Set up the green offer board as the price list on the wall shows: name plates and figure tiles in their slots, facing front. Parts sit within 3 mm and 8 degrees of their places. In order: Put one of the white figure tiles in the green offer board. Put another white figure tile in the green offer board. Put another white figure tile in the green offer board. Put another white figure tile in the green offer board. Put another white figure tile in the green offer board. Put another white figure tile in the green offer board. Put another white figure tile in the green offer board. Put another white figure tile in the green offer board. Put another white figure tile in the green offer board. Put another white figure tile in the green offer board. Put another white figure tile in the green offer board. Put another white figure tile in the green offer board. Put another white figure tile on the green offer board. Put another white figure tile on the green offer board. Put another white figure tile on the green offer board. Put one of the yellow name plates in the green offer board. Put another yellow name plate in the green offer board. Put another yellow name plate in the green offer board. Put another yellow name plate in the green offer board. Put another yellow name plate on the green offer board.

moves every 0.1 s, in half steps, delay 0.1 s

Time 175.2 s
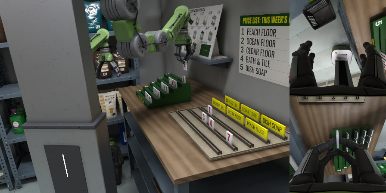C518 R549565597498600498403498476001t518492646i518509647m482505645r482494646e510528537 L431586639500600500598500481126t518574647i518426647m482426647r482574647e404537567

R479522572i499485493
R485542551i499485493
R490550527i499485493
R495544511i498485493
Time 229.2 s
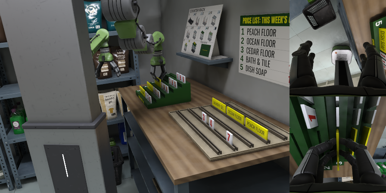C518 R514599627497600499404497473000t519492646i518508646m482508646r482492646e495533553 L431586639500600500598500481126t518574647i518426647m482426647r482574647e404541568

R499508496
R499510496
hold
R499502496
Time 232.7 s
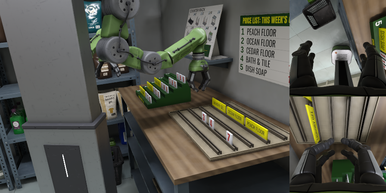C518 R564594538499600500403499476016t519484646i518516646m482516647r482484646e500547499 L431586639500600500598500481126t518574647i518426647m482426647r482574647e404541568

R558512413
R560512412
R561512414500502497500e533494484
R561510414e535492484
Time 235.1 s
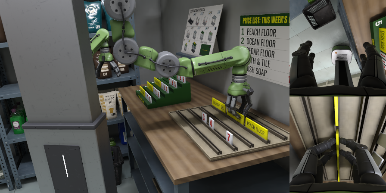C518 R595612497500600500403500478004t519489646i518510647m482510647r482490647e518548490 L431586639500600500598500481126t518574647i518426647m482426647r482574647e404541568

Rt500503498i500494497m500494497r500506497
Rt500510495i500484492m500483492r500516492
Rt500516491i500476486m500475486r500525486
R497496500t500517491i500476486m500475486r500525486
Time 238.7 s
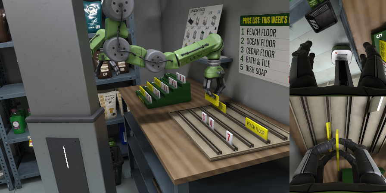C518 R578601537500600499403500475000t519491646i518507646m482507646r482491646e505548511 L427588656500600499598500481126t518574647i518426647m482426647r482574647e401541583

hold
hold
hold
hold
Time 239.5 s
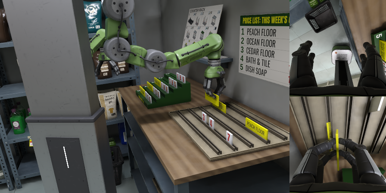C518 R578601535500600500403500475000t519491646i518507646m482507646r482491646e506548511 L428587654500600500598500481126t518574647i518426647m482426647r482574647e401541582

R498474494 L499494491
R494446505
R488422521
R480410534
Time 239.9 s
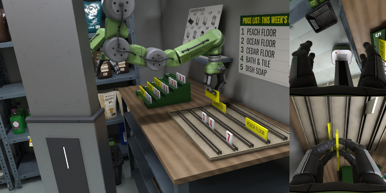C518 R578591536500600501403500475000t519491646i518507646m482507646r482491646e506544511 L428586652500600500598500481126t518574647i518426647m482426647r482574647e401541582

R470412551
R461422565
R455438577
R451452585
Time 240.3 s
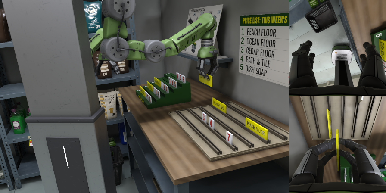C518 R570575549500600500403500475000t519491646i518507646m482507646r482491646e504536516 L428586653500600500598500481126t518574647i518426647m482426647r482574647e401541582

R447464590
R445476594
R445486597
R445490597e495490544
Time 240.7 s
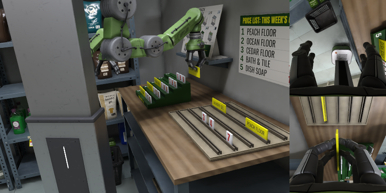C518 R559570570500600500403500475000t519491646i518507646m482507646r482491646e502533524 L428586653500600500598500481126t518574647i518426647m482426647r482574647e401541582

R445496594e494486546
R445498594e494484546 Le501498502
R445500594e495486551
R446500596502500499500e496488555
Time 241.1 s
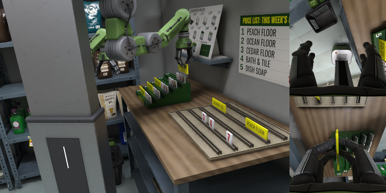C518 R548570591500600500403499475000t519491646i518507646m482507646r482491646e501529533 L428586653500600500598500481126t518574647i518426647m482426647r482574647e401541582

R445498597
R445500597
R446504596
R448510592
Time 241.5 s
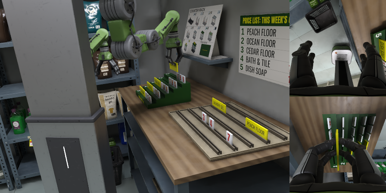C518 R536571612500600499403500475000t519491646i518507646m482507646r482491646e500527547 L428586653500600500598500481126t518574647i518426647m482426647r482574647e401541582

R453522581
R463532564
R475536543
R484538526
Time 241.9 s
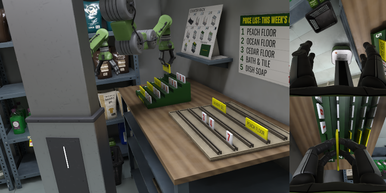C518 R528577627500600499403500475000t519491646i518507646m482507646r482491646e498528557 L428586653500600500598500481126t518574647i518426647m482426647r482574647e401541582

R492536513
R495534506
R496530501
R497524500
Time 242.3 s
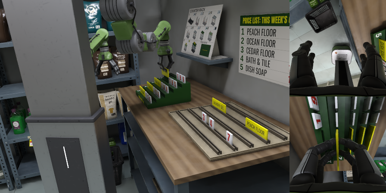C518 R527585630500600500403500475000t519491646i518507646m482507646r482491646e498532558 L428586653500600500598500481126t518574647i518426647m482426647r482574647e401541582

R499516498
hold
hold
R498498497
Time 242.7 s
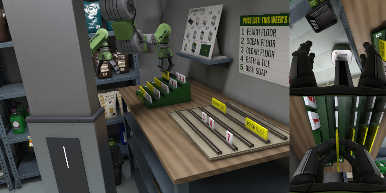C518 R527587630500600500403500475000t519491646i518507646m482507646r482491646e498533558 L428586653500600500598500481126t518574647i518426647m482426647r482574647e401541582

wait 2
R498500497500498500500
R497504500
R497508500
R497510500
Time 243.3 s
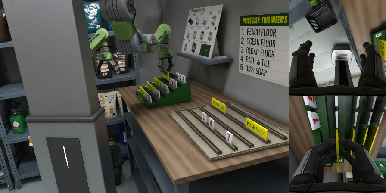C518 R527588630500600500403500474000t519491646i518507646m482507646r482491646e498533558 L428586653500600500598500481126t518574647i518426647m482426647r482574647e401541582

R497508500
R497508500
R497508500
R499508498
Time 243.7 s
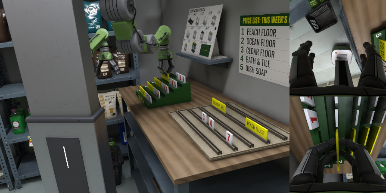C518 R526591630500600500403500474000t519491646i518507646m482507646r482491646e498534558 L428586653500600500598500481126t518574647i518426647m482426647r482574647e401541582

R499508498
R498510497
R498510497
R499512496
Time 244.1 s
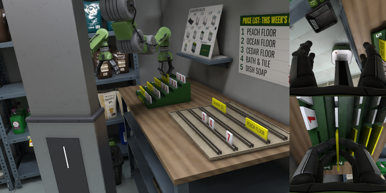C518 R526593631500600500403500475000t519491646i518507646m482507646r482491646e497535558 L428586653500600500598500481126t518574647i518426647m482426647r482574647e401541582

R500508497
R498508497
hold
hold
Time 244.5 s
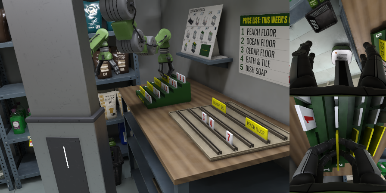C518 R526595631500600500403500475000t519491646i518507646m482507646r482491646e497536558 L428586653500600500598500481126t518574647i518426647m482426647r482574647e401541582

Rt500512495i500483492m500483492r500518492
Rt500503499i500495498m500495498r500506498
Rt500499500i500501500m500501500r500499500
R498498497t500499500i500501500m500501500r500499500
Rt500498500i500501500m500501500r500498500
R499494498t500498500i500502500m500502500r500498500
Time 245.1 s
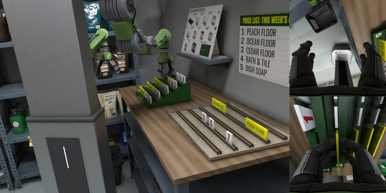C518 R526595631500600500403500475005t519489646i518509646m482510646r482489646e497536558 L428586653500600500598500481126t518574647i518426647m482426647r482574647e401541582

R499472498t500495500i500506500m500506500r500495500
R501446494t500495500i500507500m500506500r500495500
R506426478t500497500i500505500
R515418459
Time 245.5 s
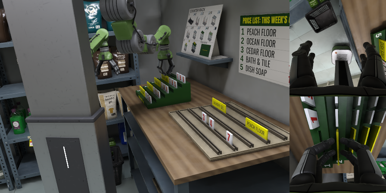C518 R527586629500600501403500475016t519484646i518515646m482515646r482484646e498533557 L428586653500600500598500481126t518574647i518426647m482426647r482574647e401541582

R528436433i500501500
R539462410m500501500
R544488397
R545504395
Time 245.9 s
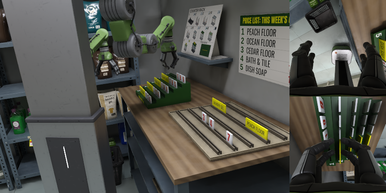C518 R535576612500600501403501475016t519484646i518516646m482516647r482484647e499533545 L428586653500600500598500481126t518574647i518426647m482426647r482574647e401541582

R545512395
R545516395
R545518395497502500500
R545518395
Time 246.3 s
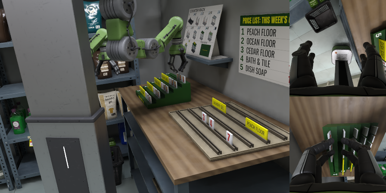C518 R545580591500600501403500475016t519484646i518516646m482517647r482484647e498538531 L428586653500600500598500481126t518574647i518426647m482426647r482574647e401541582

R545516395
R544516397
R544516397
R545518398
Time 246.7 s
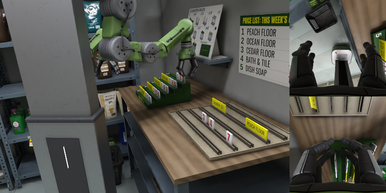C518 R555583569500600501403500475016t519484646i518516646m482517647r482484647e497540520 L428586653500600500598500481126t518574647i518426647m482426647r482574647e401541582

R545518398
R544516397
R544514397
R544516397
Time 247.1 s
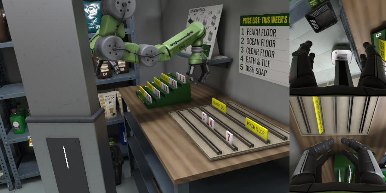C518 R565587547500600501403500475016t519484646i518516646m482517647r482484647e497542512 L428586653500600500598500481126t518574647i518426647m482426647r482574647e401541582

R542516398
R543516399
R545514398497502500500
R543516399
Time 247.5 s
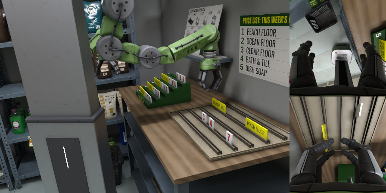C518 R574591525499600500403499476016t519484646i518516646m482517647r482484647e501542507 L428586653500600500598500481126t518574647i518426647m482426647r482574647e401541582

R545516398
R542516398
R542514398
R545514398e539492472
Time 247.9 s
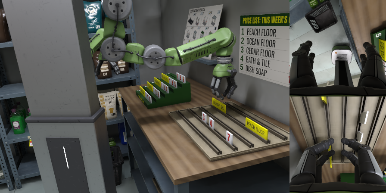C518 R584595503499600500403499476016t519484646i518516646m482517647r482484647e508542502 L428586653500600500598500481126t518574647i518426647m482426647r482574647e401541582

R543514399e544486468
R545514398
R543514399499502498500
R543514399
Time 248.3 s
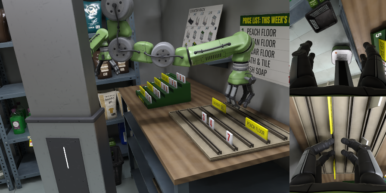C518 R594598482499600500403499477016t519484646i518516646m482517647r482484647e519539494 L428586653500600500598500481126t518574647i518426647m482426647r482574647e401541582

R541514403
R539514410
R529514434
R518514457
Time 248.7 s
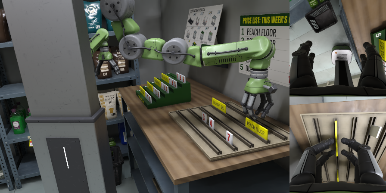C518 R602602464499600500403499477016t519484646i518516646m482517647r482484647e529535485 L428586653500600500598500481126t518574647i518426647m482426647r482574647e401541582

R508510480
R501504494
hold
hold
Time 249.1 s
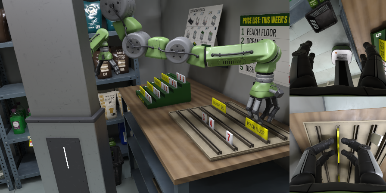C518 R604604461499600500403499477016t519484646i518516646m482517647r482484647e530535484 L428586653500600500598500481126t518574647i518426647m482426647r482574647e401541582

hold
hold
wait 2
R498498501
hold
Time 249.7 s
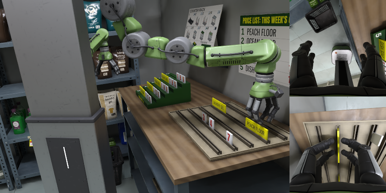C518 R604604461500600500403500477016t519484646i518516646m482517647r482484647e530535484 L428586653500600500598500481126t518574647i518426647m482426647r482574647e401541582

hold
hold
R494508499
R493518500500500497500
R493530500
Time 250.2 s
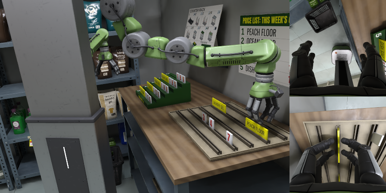C518 R603605461500600500403500477016t519484646i518516646m482517647r482484647e530536484 L428586653500600500598500481126t518574647i518426647m482426647r482574647e401541582

R496532498t500502500i500498500m500497500r500503500
R499526498t500504500i500495500m500495500r500505500
R499518498
R497508500t500504500i500495500m500495500r500505500
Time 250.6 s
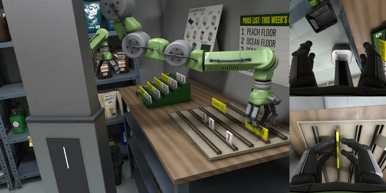C518 R603611461500600500403500477011t519486646i518514647m482514647r482486647e530538484 L428586653500600500598500481126t518574647i518426647m482426647r482574647e401541582

Rt500504500i500495500m500495500r500505500
Rt500504500i500495500m500495500r500505500
R499498498t500504500i500495500m500495500r500505500
Rt500503498i500494497m500494497r500506497
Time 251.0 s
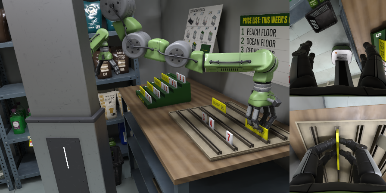C518 R603612462501600500403501477004t519490647i518510647m482510647r482490647e530538484 L428586653500600500598500481126t518574647i518426647m482426647r482574647e401541582

Rt500509495i500485492m500484492r500516492
Rt500515492i500476486m500476486r500524486
R497496500t500517491i500476486m500475485r500526485
R497488500t500516492m500476487
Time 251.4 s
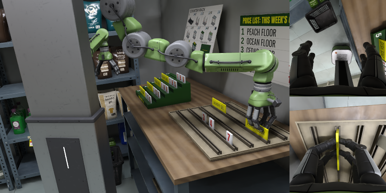C518 R603612462501600500403501477000t519491646i518508646m482508646r482492646e530538484 L428586653500600500598500481126t518574647i518426647m482426647r482574647e401541582

R496478498m500476487r500525486
R496466498
R497458500
R497470500
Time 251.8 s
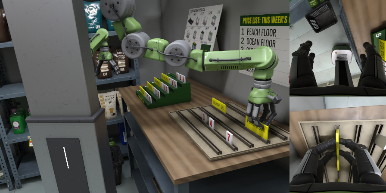C518 R603607462501600500403501477000t519492645i518508646m482508646r482492646e529537484 L428586653500600500598500481126t518574647i518426647m482426647r482574647e401541582

hold
hold
hold
R489486515
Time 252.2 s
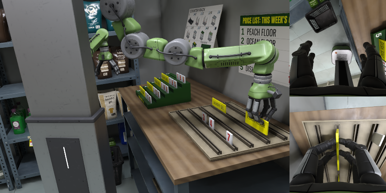C518 R603605462501600500403501477000t519492645i518508646m482508646r482492646e529536484 L428586653500600500598500481126t518574647i518426647m482426647r482574647e401541582

R478474538
R465472565
R457472583
R454470593
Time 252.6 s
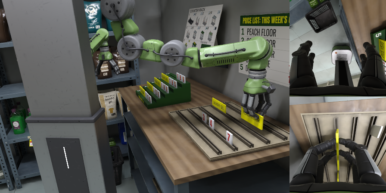C518 R598600472501600500403501477000t519492645i518508646m482508646r482492646e521539491 L428586653500600500598500481126t518574647i518426647m482426647r482574647e401541582

R455470597
R453470599
R453472599
R456472599
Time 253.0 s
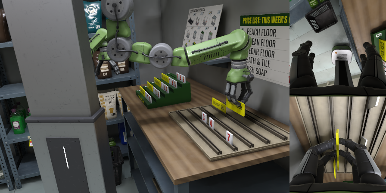C518 R589594493502600499403501477000t519492645i518508646m482508646r482492646e510541499 L428586653500600500598500481126t518574647i518426647m482426647r482574647e401541582

R456470599e465490530 Le501500502
R456470599
R455470602
R458470602
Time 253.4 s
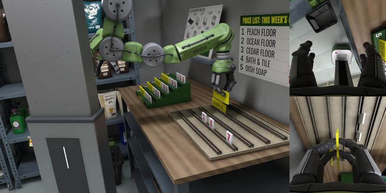C518 R579588514501600499403501477000t519492645i518508646m482508646r482492646e503539505 L428586653500600500598500481126t518574647i518426647m482426647r482574647e401541582

R460470601503498500500
R459470599
R459470599
R460468601
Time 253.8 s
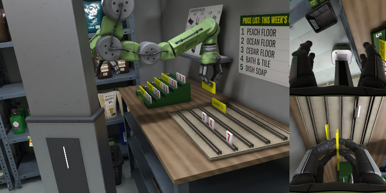C518 R571582536502600500403501476000t519492645i518508646m482508646r482492646e499538511 L428586653500600500598500481126t518574647i518426647m482426647r482574647e401541582

R462468601
R462470601
R462470601
R462468601
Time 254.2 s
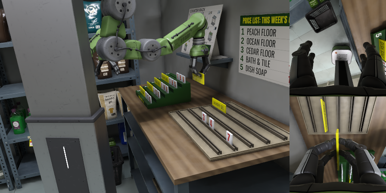C518 R563575558502600500403501476000t519492645i518508646m482508646r482492646e501534519 L428586653500600500598500481126t518574647i518426647m482426647r482574647e401541582

R464468600
R464468600
R465468602e511472559
R465470602502498499500e509464560 Le501496502
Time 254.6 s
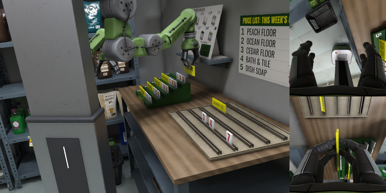C518 R556569581501600499403501476000t519492645i518508646m482508646r482492646e503529531 L428586653500600500598500481126t518574647i518426647m482426647r482574647e401541582

R465470602
R467470601
R468472602
R469482604
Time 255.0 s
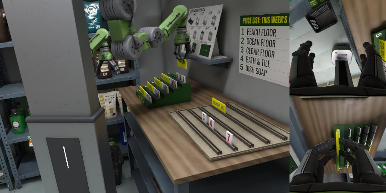C518 R549563603502600499403501476000t519492645i518508646m482508646r482492646e505522545 L428586653500600500598500481126t518574647i518426647m482426647r482574647e401541582

R469492604
R471514600
R474538590
R481564569
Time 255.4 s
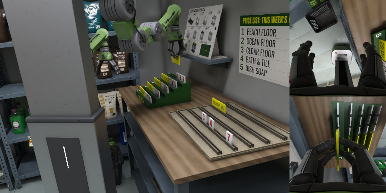C518 R543564626501600499403501475000t519492645i518508646m482508646r482492646e506519561 L428586653500600500598500481126t518574647i518426647m482426647r482574647e401541582

R487578544
R495572521
R499552506
R500530497
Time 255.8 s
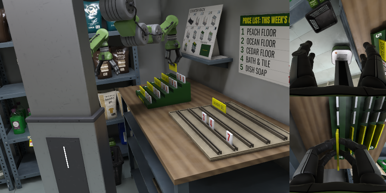C518 R540579635501600499403501475000t519492645i518508646m482508646r482492646e506524566 L428586653500600500598500481126t518574647i518426647m482426647r482574647e401541582

hold
hold
R498500497
hold
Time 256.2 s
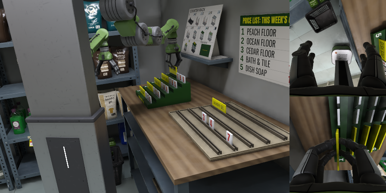C518 R541582635502600500403502475000t519492645i518508646m482508646r482492646e506525565 L428586653500600500598500481126t518574647i518426647m482426647r482574647e401541582

R498498497
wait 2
R496496495
R496496495i500477488r500525485
R496496495
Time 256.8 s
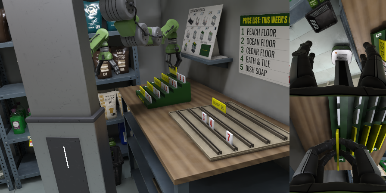C518 R540582635502600500403502475000t519492645i518508646m482508646r482492646e506526565 L428586653500600500598500481126t518574647i518426647m482426647r482574647e401541582

hold
hold
R498498497
R498502497
R495506496502498499500
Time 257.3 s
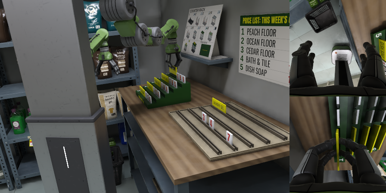C518 R540582635502600500403502475000t519492645i518508646m482508646r482492646e505526565 L428586653500600500598500481126t518574647i518426647m482426647r482574647e401541582

R492508496
R492508496
R494508495
R495508496499498498500
